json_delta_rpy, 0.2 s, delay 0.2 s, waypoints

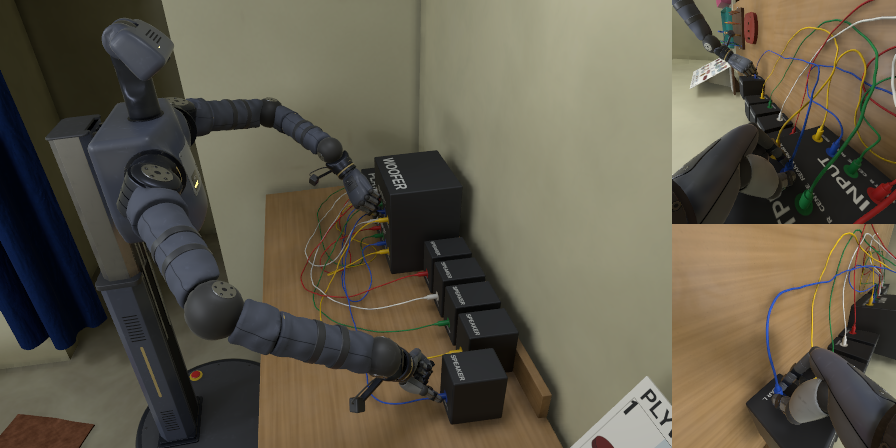R 586 -494 49, 71 -25 -66, -6 91 -42, 0, tips 16 37 124, 16 58 126, 7 45 62, -10 43 55, -22 42 51. L 597 63 177, 70 6 -71, 12 97 20, 0, tips 15 -37 124, 16 -59 126, 7 -45 62, -10 -44 55, -22 -42 50. Base. Camera 335 -1157 915, 10 84 -53, 98 -16 -7

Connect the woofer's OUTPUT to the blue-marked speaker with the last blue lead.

{"right": {"position": {"x": -18.4, "y": 0.4, "z": 1.0}, "thumb": {"thumb_x": 5.0, "thumb_y": 36.0, "thumb_z": -19.0}, "index": {"index_x": 8.0, "index_y": -37.0, "index_z": -21.0}, "middle": {"middle_x": -0.1, "middle_y": -0.4, "middle_z": 1.8}, "ring": {"ring_x": -0.1, "ring_y": -0.7, "ring_z": 0.7}, "little": {"little_x": 0.5, "little_y": 0.0, "little_z": 0.3}}, "left": {"position": {"x": 0.2, "y": 0.2, "z": 0.0}, "rotation": {"roll": -0.1, "pitch": -0.5, "yaw": 0.1}, "thumb": {"thumb_x": 2.1, "thumb_y": -17.9, "thumb_z": -6.9}, "index": {"index_x": 3.3, "index_y": 19.8, "index_z": -7.7}, "middle": {"middle_x": 0.0, "middle_y": -0.6, "middle_z": -0.3}, "ring": {"ring_x": -0.1, "ring_y": 0.3, "ring_z": 0.2}, "little": {"little_x": 0.3, "little_y": 0.0, "little_z": 0.0}}, "base": {"forward": 0.1, "left": 0.0, "turn_left": 0.0}}
